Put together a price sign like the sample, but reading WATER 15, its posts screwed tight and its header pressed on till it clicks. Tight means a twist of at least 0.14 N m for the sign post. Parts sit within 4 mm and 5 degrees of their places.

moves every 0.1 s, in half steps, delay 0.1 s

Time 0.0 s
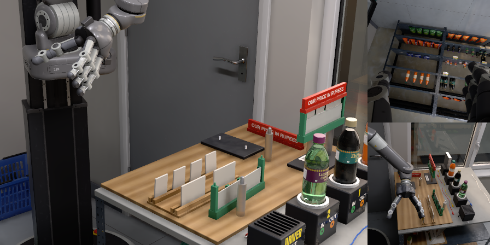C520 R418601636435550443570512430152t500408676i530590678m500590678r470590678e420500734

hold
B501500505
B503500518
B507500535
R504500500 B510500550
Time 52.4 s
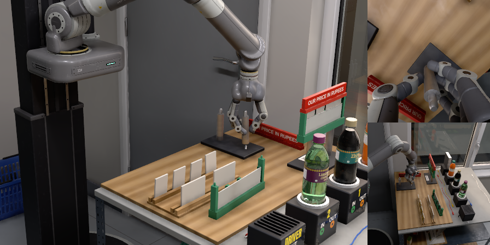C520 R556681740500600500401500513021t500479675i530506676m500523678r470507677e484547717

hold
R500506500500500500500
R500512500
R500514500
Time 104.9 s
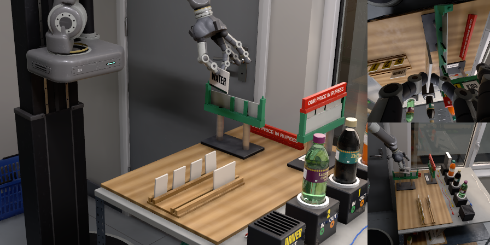C520 R531628743530593478580488559001t500487676i530604672m500510679r470600673e436499753

R517498583495476494500
R514508569496480496500
R508528541498488498500
R499542516
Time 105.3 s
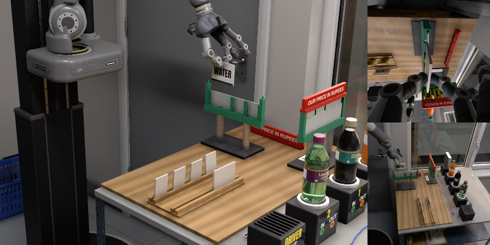C520 R535629760537591480568488572001t500487676i530604672m500510679r470600673e437500758

R496540502
R496530500
R498516500
hold
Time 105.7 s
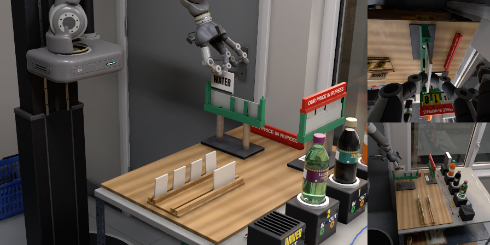C520 R535637761537591481568488572000t500487676i530604672m500510679r470600673e442502761

R498500500500498500500
hold
hold
R498500498
R498502498
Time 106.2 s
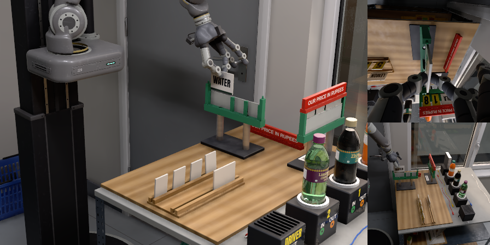C520 R535637761537591481567488573000t500487676i530604672m500510679r470600673e443502761

R498508498
R498514498500500502500
R500514500
R500512500
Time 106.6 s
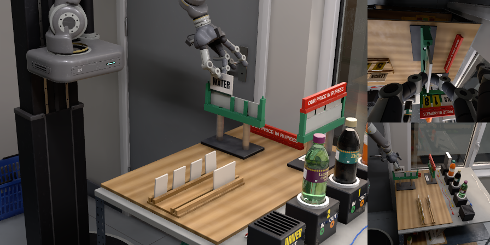C520 R534639761536591481568488573000t500487676i530604672m500510679r470600673e444503761

R498508500
hold
hold
R500514498
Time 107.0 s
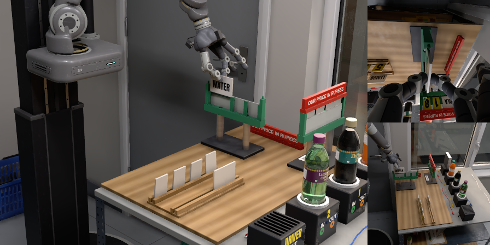C520 R534640761536591481568489573001t500487676i530604672m500510679r470600673e445503761

R500530500
R500538500
R500536500
R498530500
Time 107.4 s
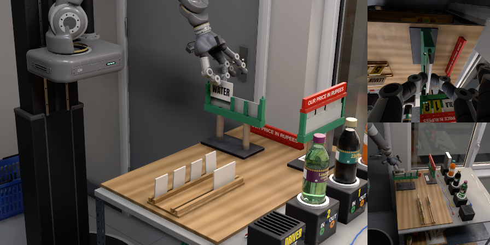C520 R534646761536591481568489573001t500487676i530604672m500510679r470600673e449505764

R498522500
R500510500
hold
hold
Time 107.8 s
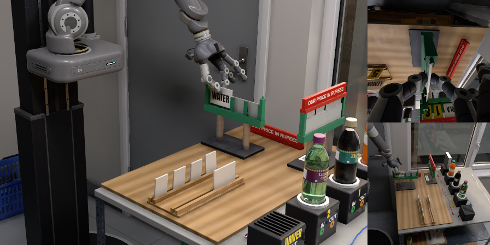C520 R534651761536591481568489573000t500487676i530604672m500510679r470600673e452508766

hold
R500500500
hold
Rt500503499m500496499
Rt500499500m500499500
